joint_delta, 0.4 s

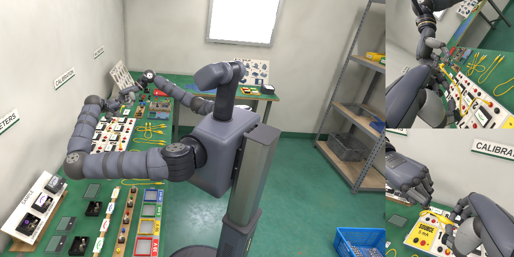R joints 74 22 -46 68 86 -74 7, 650 -36 325, -21 44 -87, 79 61 11, 0, tips 18 36 105, 19 56 107, 6 45 63, -10 43 56, -22 42 51. L joints 77 37 -64 90 91 -52 -29, 624 51 309, 32 -24 -92, -27 90 -33, 12, tips 18 -28 106, 18 -66 107, 7 -44 74, -10 -41 66, -21 -39 60. Torso joints 716. Base. Camera -320 741 902, 48 -73 -49, -80 -59 9

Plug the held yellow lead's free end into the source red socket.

R482476495496528471501500t502516492i505480482m500499500r500500500l501500500 L500509558496617424280501t500500500i500501500m500500499r500500500l500500500 B500500500
